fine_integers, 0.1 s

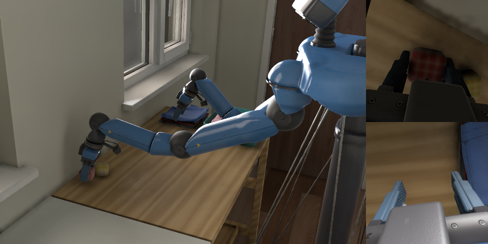R 677 -276 104, 40 1 -91, 10 -99 3, 77. L 770 315 43, 24 9 -97, 33 -94 0, 56. Base. Camera -154 1469 875, 39 -84 -39, -90 -43 4
67676,-27641,10397,30571,1611,6456,7680,77043,31512,4306,-30262,-5161,-3998,5609,0,0,0

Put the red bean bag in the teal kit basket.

67636,-27648,10432,30569,1610,6465,7680,76166,31320,6752,-30234,-5021,-4258,5330,0,21,4
